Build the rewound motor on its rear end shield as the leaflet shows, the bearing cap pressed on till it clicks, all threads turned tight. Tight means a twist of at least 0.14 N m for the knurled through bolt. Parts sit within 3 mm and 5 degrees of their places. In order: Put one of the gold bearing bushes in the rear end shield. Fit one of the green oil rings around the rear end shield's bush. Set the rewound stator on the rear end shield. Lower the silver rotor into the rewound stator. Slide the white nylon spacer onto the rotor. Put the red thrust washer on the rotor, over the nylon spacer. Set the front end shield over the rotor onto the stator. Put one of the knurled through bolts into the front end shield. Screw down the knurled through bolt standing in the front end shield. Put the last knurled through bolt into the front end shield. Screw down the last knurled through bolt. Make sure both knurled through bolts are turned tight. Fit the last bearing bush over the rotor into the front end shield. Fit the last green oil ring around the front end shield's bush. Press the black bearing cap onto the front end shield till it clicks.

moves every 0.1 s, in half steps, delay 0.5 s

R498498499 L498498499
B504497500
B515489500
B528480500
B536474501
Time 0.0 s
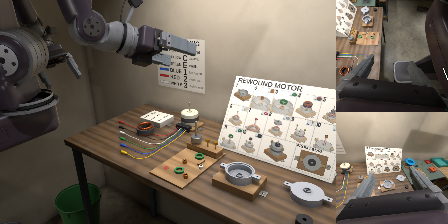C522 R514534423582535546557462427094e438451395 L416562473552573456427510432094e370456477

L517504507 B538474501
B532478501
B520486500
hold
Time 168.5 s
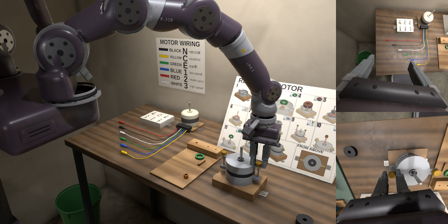C522 R570620431500600500406500534023e522513419 L411574537538587533565500424094e381461491

R497496500500600500500
R497498500500576500500
R498498499500484500500
hold
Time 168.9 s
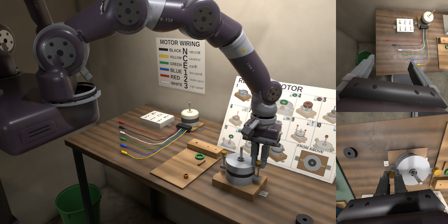C522 R569620431500600500427500569017e522513419 L411574537538587533565500424094e381461491

hold
hold
hold
R496498499500528500500
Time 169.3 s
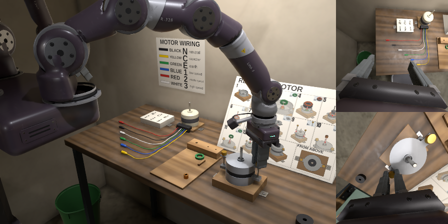C522 R570620431500600500477500597017e522513419 L411574537538587533565500424094e381461491

R496498499498558499500
R497498500498572499500
R498498499500568500500
R498498499500552500500
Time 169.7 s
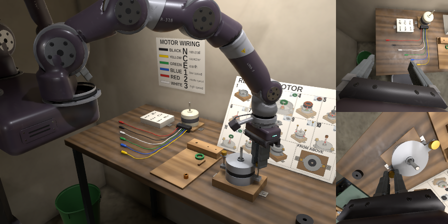C522 R570620431500600500460500592017e522513419 L411574537538587533565500424094e381461491

R498498499500534500500
R497498500500526500500
R497498500500524500500
R497498500500524500500
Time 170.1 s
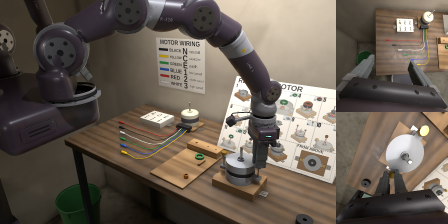C522 R569620431500600499499501600017e522513420 L411574537538587533565500424094e381461491

R497498500498522499500
R498498499500514497500
hold
hold
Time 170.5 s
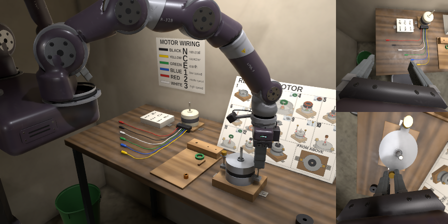C522 R569620431500600500526500596017e522513419 L411574537538587533565500424094e381461491

hold
R497498500500524500500
R497498500500546500500
R498498499500556500500
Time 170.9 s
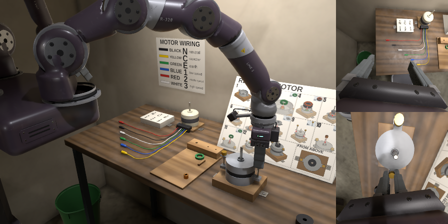C522 R569620431501600500536500593017e522513420 L411574537538587533565500424094e381461492

R498498499500554500500
R497496500500542500500
R497496500500528500500
R497496500500520500500
R498496499500518500500
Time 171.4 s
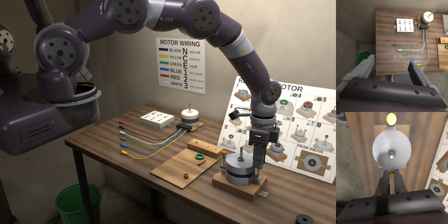C522 R569620431500600500551500586017e522512420 L411574537538587533565500424094e381461491

R498498499498520499500
R498498499498518499500
R497498500500512500500
hold
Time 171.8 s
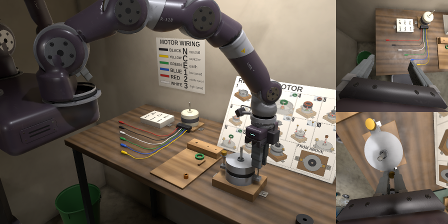C522 R569620431500600500575500566017e522513419 L411574537538587533565500424094e381461491

hold
hold
hold
hold
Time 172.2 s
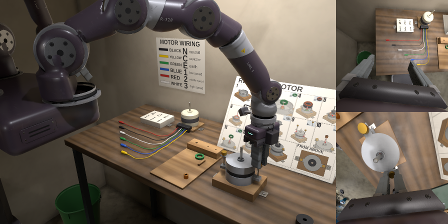C522 R569620431500600499584500555017e522513419 L411574537538587533565500424094e381461491

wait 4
R497498500500506500500
R497498500500518500500
R498496499500528500500
R498496499500528500500
R498496499500520500500
R498496499498514499500
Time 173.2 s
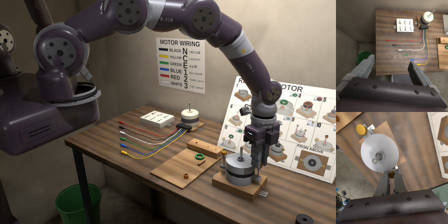C522 R569620431500600500584500554017e522513419 L411574537538587533565500424094e381461492

R498496499498512499500
R497498500500498500500
hold
hold
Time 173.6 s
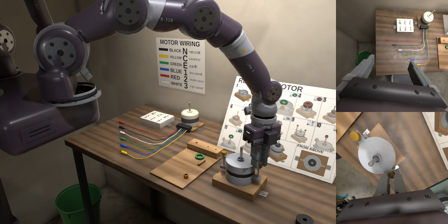C522 R569620431500600500593500537017e522513419 L411574537538587533565500424094e381461491

hold
hold
R497498500500500500510
hold
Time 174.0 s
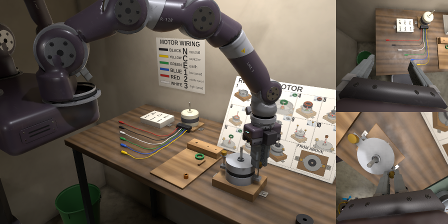C522 R569620431500600499594500535017e522513420 L411574537538587533565500424094e381461491

hold
hold
hold
R498498499500498500500
R498498499500496500500
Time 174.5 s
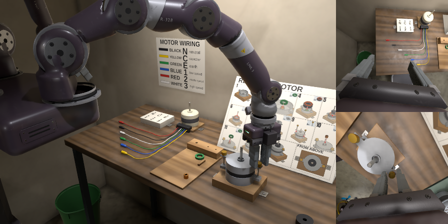C522 R569620431500600499594500535027e522513420 L411574537538587533565500424094e381461492

hold
R497496497
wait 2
R497498500
hold
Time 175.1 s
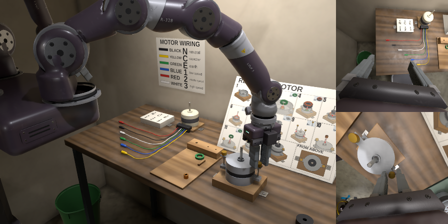C522 R570620431500600499593500537027e522513420 L411574537538587533565500424094e381461491

hold
hold
R498498499500500500473
hold
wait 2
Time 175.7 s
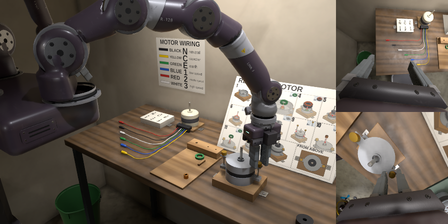C522 R569620430500600499593501537027e522513419 L411574537538587533565500424094e381461491

hold
hold
hold
hold
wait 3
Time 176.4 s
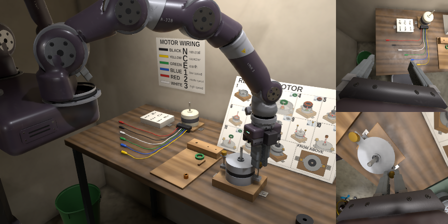C522 R569620430500600499593501537017e522513419 L411574537538587533565500424094e381461491

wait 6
R497498500500504500500
R497498500500512500500
R497498500500518500500
R497498500500518500500
R497498500500514500500
R498498499500510500500
R498498499500508500500
R498498499500506500500
R498498499500506500500
